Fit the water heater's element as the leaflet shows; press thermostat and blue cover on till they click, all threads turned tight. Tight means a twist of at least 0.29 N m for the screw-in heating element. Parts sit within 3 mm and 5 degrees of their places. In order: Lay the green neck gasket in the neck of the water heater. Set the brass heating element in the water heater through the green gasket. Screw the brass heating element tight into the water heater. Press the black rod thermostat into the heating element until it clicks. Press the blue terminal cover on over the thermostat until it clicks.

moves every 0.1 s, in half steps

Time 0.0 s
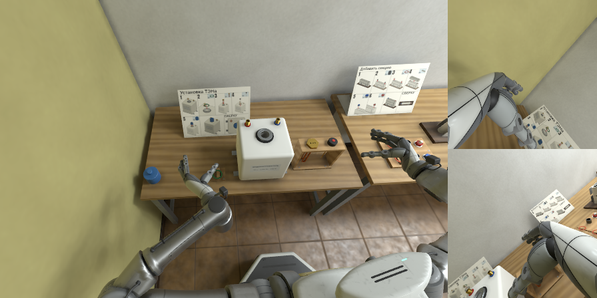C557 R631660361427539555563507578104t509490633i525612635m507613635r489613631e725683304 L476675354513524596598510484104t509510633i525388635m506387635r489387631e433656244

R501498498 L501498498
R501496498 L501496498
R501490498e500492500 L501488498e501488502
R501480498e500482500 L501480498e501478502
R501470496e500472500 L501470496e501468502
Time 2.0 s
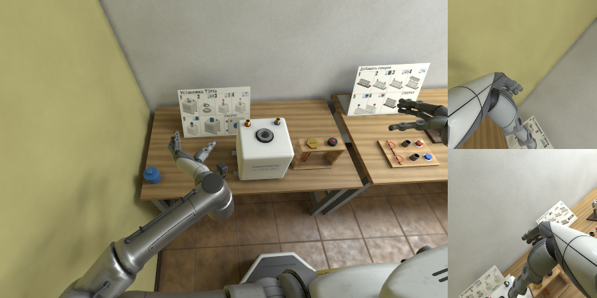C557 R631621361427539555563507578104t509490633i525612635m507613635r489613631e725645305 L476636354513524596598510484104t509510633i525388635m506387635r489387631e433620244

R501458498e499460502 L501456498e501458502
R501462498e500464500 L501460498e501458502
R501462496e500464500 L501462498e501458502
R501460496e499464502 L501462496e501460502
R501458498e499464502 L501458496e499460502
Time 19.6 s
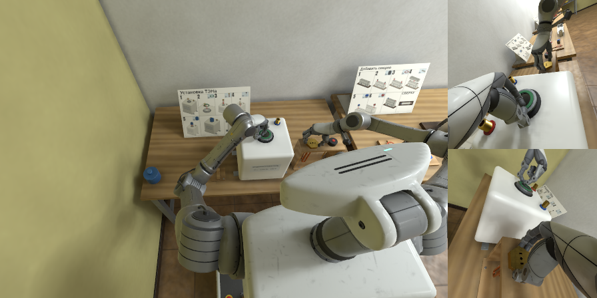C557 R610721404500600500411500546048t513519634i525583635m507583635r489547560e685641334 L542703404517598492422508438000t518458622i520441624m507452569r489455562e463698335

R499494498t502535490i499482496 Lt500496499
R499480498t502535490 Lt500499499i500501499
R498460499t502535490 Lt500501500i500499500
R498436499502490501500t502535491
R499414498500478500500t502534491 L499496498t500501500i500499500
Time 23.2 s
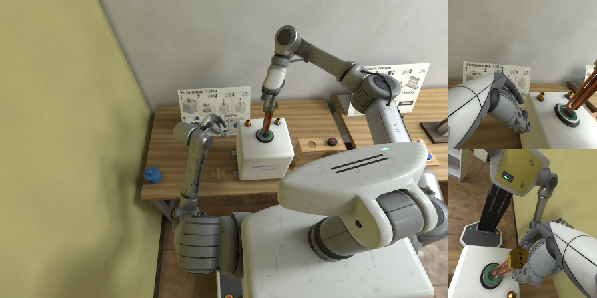C557 R547654407500600500454500411048t513518634i526582636m507583635r489547560e619618378 L501687402571570506511497401007t517466622i519433624m507453580r489457571e459712309

R505496495t501531492 L505498497
Rt501531492
Rt501531492
Rt501531492
Rt501531492
Rt501531492e498490499
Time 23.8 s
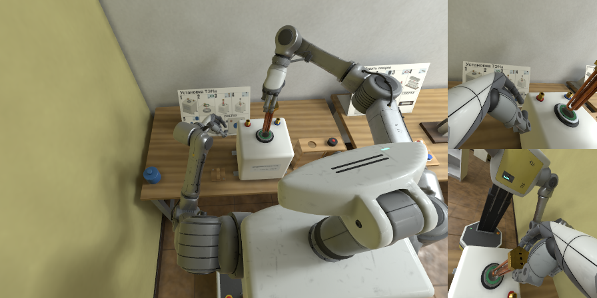C557 R548654407500600500454500411048t513518634i526582636m507583635r489547560e619618378 L501687402571570506511497401007t517466622i519433624m507453580r489457571e460712309

Rt501531492e499466498 Le507500504
Rt501531492e499444496 L501498496
Rt501531492e498440493
Rt501531492e494440492
Rt501531492e488442492
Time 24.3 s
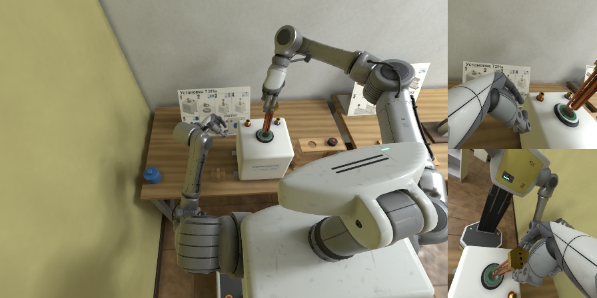C557 R547654406500600500454500411048t513518634i526582636m507583635r489547560e620604377 L501687401571570506511497401007t517466622i519433624m507453580r489457571e460712309

Rt501531492e486444490
Rt501531492e482446489
Rt501531492e474444489
Rt501531492e470446488
Rt501531492e466450487
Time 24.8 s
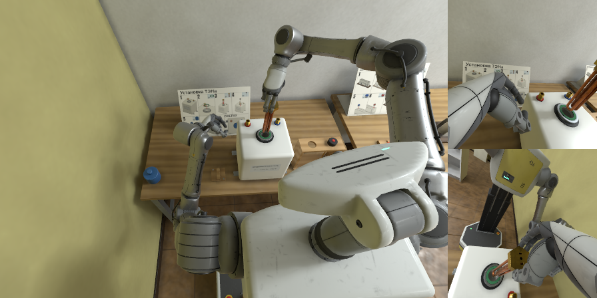C557 R548654407500600500454500411048t513518634i526582636m507583635r489547560e616588373 L501687401571570506511497401007t517466622i519433624m507453580r489457571e461712309

Rt501531492e462454486
R501498496t501531492e459456485
R503504497t501531492e473478493
R505510497t501531492e495508505
R505532497t501531492e510538517
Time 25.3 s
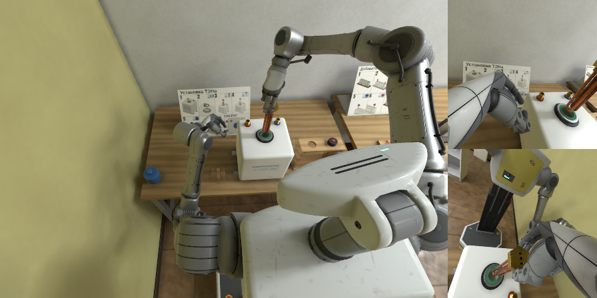C557 R548655406500600500454500411048t513518634i526582636m507583635r489547560e610579370 L501687401571570506511497401007t517466622i519433624m507453580r489457571e461712309

R505556497t501531492e511552522
R505576497t501531492e502554521
R503590497t501531492
R501596496t501531492e502574523
R501596496t501531492e502582523
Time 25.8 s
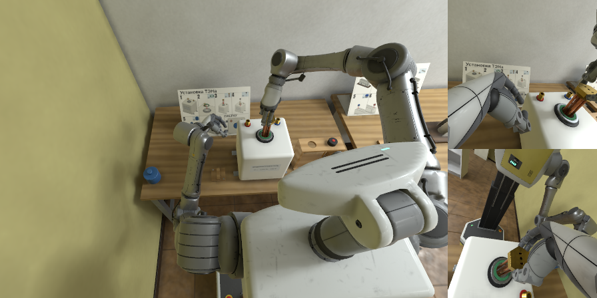C557 R548677407500600500454500411048t513518634i526582636m507583635r489547560e612594375 L501687401571570506511497401007t517466622i519433624m507453580r489457571e461712309

R501592496t501531492e495572517
R501584496501500502500t501531492e490562514
R501558496t501531492
R503528497t501531492
R503510497t501531492
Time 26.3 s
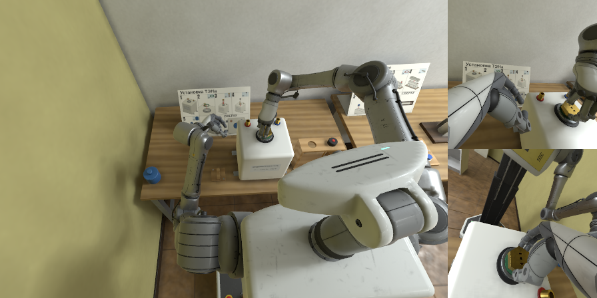C557 R548697406500600500454500411048t513518634i526582636m507583635r489547560e611608378 L501687401571570506511497401007t517466622i519433624m507453580r489457571e461712309

R501504496t501531492
R501500496500508500500t501531492
R501500496500522500500t501532492
R501500498500554500500t501532492
R502500499500588500500t501532492
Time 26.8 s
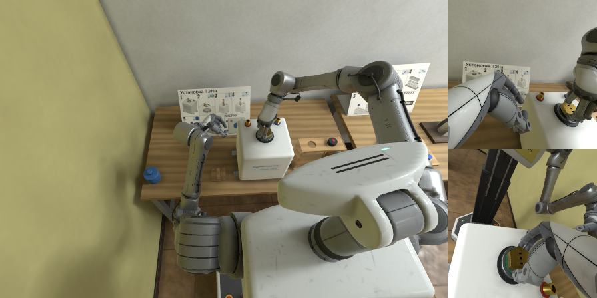C557 R548698406500600500437500423048t513518634i526582636m507583635r489547560e617607378 L501687401571570506511497401007t517466622i519433624m507453580r489457571e461712309

R502500499502604501500t501531492e580470480
R502500499502608501500t501531492
R502500499499610502500t501532492
R502500499499608502500t501533492
R502500499502608501500t501533492
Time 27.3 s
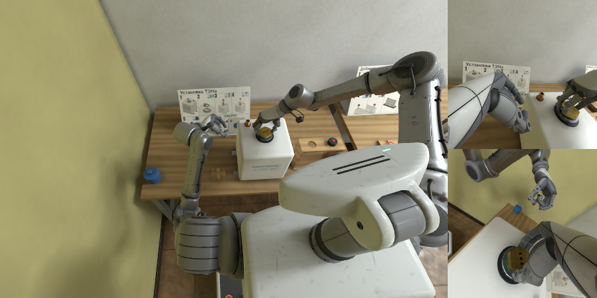C557 R548698406501600500400501502048t513518634i526582636m507583635r489547560e632595372 L501687401571570506511497401007t517466622i519433624m507453580r489457571e460712309

R502500499502608501500t501532492
R502500501502610501500t501532492e447454498
R502498501502608501500t501532492e449478505
R504498501501608498500t501533492e461518514
R504500499501610496500t501533492e467544522
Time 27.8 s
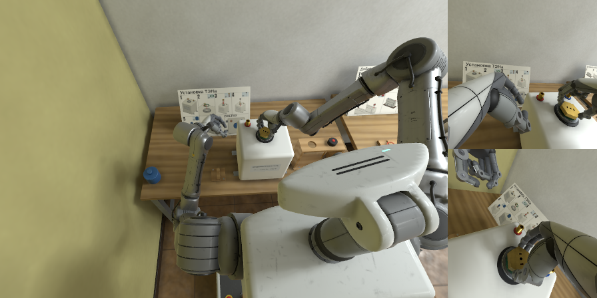C557 R548698407499600499459500591048t513518634i526582636m507582635r489547560e623588371 L501687401571570506511497401007t517466622i519433624m507453580r489457571e461712309

R507500498501608496500t501533492
R505500497501604496500t501532492e415514516
R505500495501572496500t501532492i498485497
R505500495501528498500t501532492
Rt501532492
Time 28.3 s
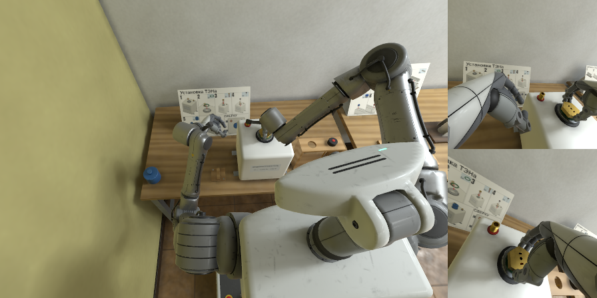C557 R548698407500600499531500595048t513518634i526582636m507582635r489547560e611592375 L500687401571570506511497401007t517466622i519433624m507453580r489457571e461712309

Rt502533492i498484497
R503496497500500500500t502533491
Rt502533491
Rt502533491
Rt502533491
R503496497500500500500t502533491
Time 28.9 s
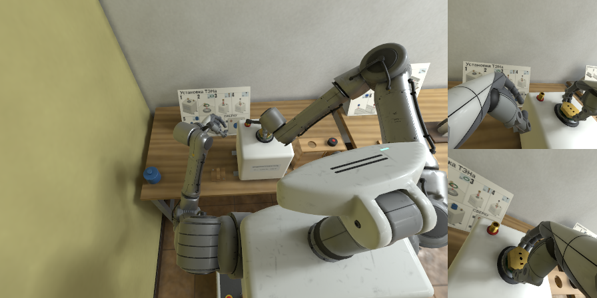C557 R548698407500600500532500595048t513518634i526582636m507583636r489547560e610592375 L501687401571570506511497401007t517466622i519433624m507453580r489457571e461712309

Rt502533491
Rt502533491m499484495
Rt502533491
Rt502533491
R503498497t500519497i499491499m500491498
R505500497500496500500t500502500i500499500m500499500
Rt500499500i500501500m500501500
R505502497498496499500
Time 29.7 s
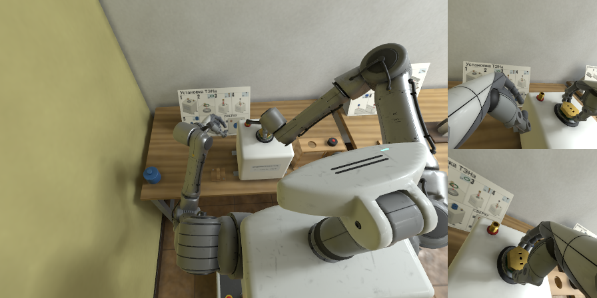C557 R548698407500600500531500595052t513516634i526584636m507584636r489547560e610592375 L501687401571570506511497401007t517466622i519433624m507453580r489457571e461712309

R505502497498494499500t500500499i500501500m500501500
R503500497500494500500t500499500
R501498498500488500500t499496500i500504500m500504500
R501498498500478500500t499493500i500508500m500507500r500498505
R501498498500458500500r500497507
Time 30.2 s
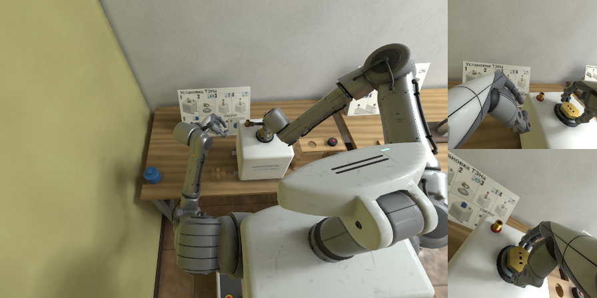C557 R548698407501600499521501598060t512512634i526588636m507588636r489546561e613593375 L501687401571570506511497401007t517466622i519433624m507453580r489457571e461712309

R501498498499426502500t500498500i500503500r500497507e562504492
R502498499499402502500r500499506
R503498497501394502500e583506483
R502498499501394504500r500500503
R501498496499392504500
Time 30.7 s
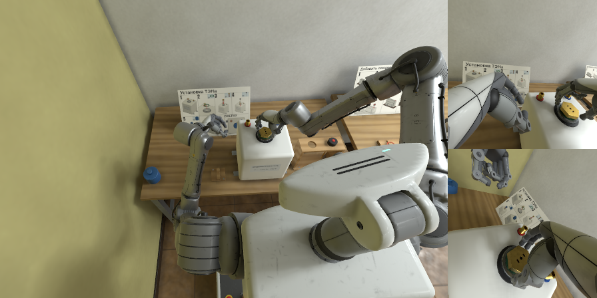C557 R548699407501600500431501573065t512510634i526592636m507592636r489544571e631593371 L501687401571570506511497401007t517466622i519433624m507453580r489457571e460712309

R501498496497392503500
R501498498498394501500
R501496498499394502500e461502512
R499496498499394502500
R501498496498394501500e447546527
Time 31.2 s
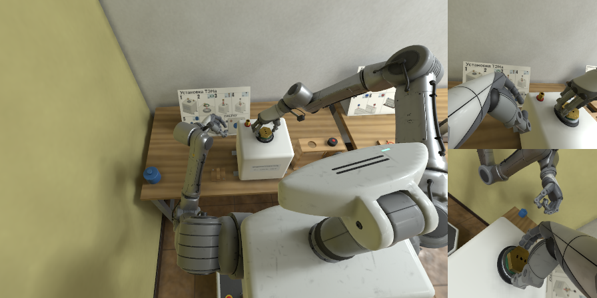C557 R547698406500600501402500480065t512510634i526592636m507592636r489544571e626592372 L501687401571570506511497401007t517466622i519433624m507453580r489457571e460712309

R501498496496392501500e453572529
R505500497499394498500e440578529
R504500499499394498500e423568523
R501498498499394498500
R499498496499394498500
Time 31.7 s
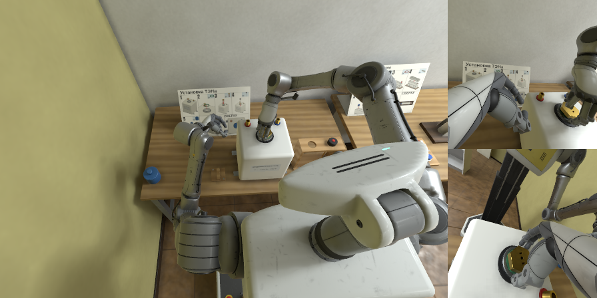C557 R548699406499600501465500406065t512510634i526592636m507592636r489544571e610608378 L501687401571570506511497401007t517466622i519433624m507453580r489457571e461712309

R499498496499394498500
R501498498501394496500
R501496498501394496500
R501496496501394498500
R501496496501414498500
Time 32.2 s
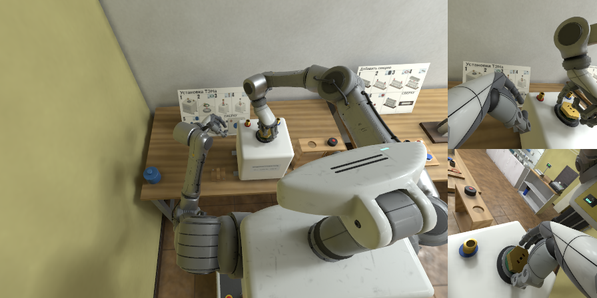C557 R548699406499600500559500419065t512510634i526592636m507592636r489544571e588609377 L501687401571570506511497401007t517466622i519433624m507453580r489457571e461712309

R501496496501454496500
R502498499
hold
hold
R501498496
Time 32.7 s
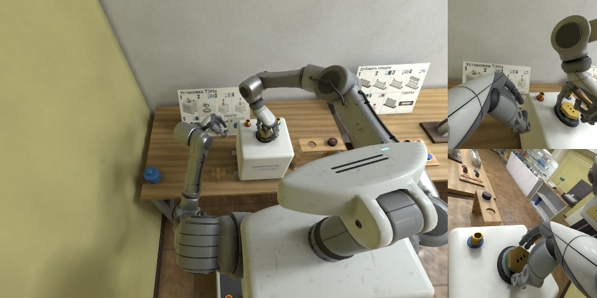C557 R548699407500600500568500427065t512510634i526592636m507592636r489544571e585608376 L501687401571570506511497401007t517466622i519433624m507453580r489457571e461712309

hold
hold
R501498496
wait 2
R505498497499498502500t500501500m500498500
R504496499t501505500i500497499m500495499
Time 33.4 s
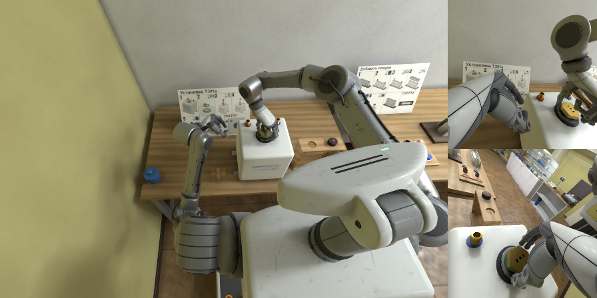C557 R548698406500600500569500427065t512510634i526592636m507591636r489544571e585607376 L501687401571570506511497401007t517466622i519433624m507453580r489457571e461712309

R504496499t501508500i500493499m500492499
R502498499502504501500t502510500i500491500m500490500
R502500499502506501500t500499500i500495500m500495500
R505498497500510500500i500495500m500496500
R505498497500520500500t500507499
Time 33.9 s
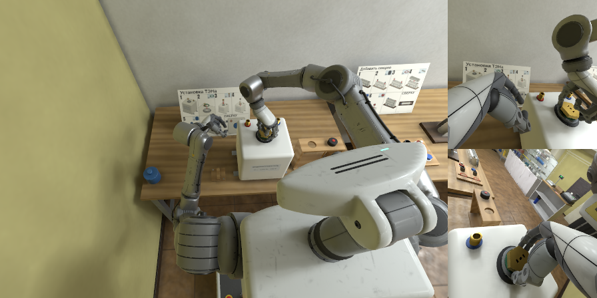C557 R548698406500600500565500424053t513514634i526583635m507583635r489544571e586607377 L501687401571570506511497401007t517466622i519433624m507453580r489457571e461712309

R503500497500532500500t502526495i499488498m499488496r500500497
R501500498500562500500t504542488i498481495m499480493e525524507
R501498496500592500500t505547485i497479495m499477492r500500497
R503498497499604502500t505546485i497477494m499476492r500500497
R503498497499606502500t505546485r500500497
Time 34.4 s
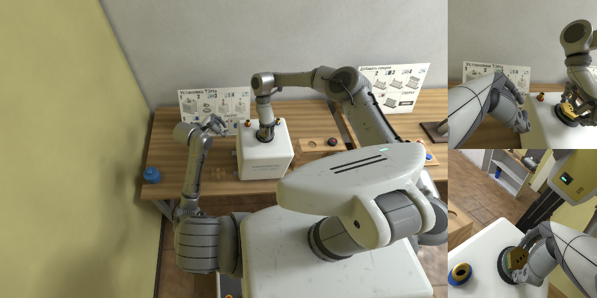C557 R548698406501600500515500401047t513517634i526580635m507582635r489544568e597611379 L501687401571570506511497401007t517466622i519433624m507453580r489457571e461712309

R502498499499606502500t505546485r500500497e591492500
R502498499499606502500t504543487i498479495m499478493r500501497
R502500499499606502500t503538489i498481496m499480494r500501497
R502500499501608504500t502534491i498483497m499482495r500501497
R502498499501608504500t502531493i499485497m499483496r500501497e584470479
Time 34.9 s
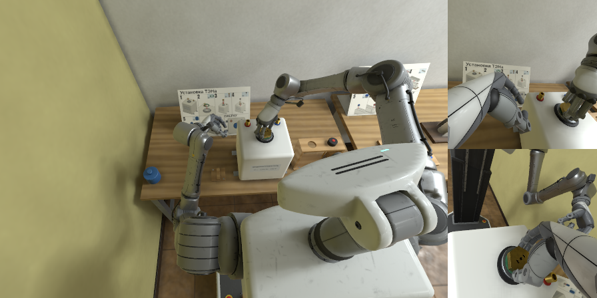C557 R548698406501600500425501434048t513517634i526581635m507582635r489545563e623605376 L501687401571570506511497401007t517466622i519433624m507453580r489457571e460712309

R502498499499606502500t501529494i499486497m500484496
R502500499499606502500t501526495m500485496r500501499
R502500499501606502500t501525495i498487498r500501499
R502500499502606501500t501526495
R502498499500606500500t502532493i498484497m499482495
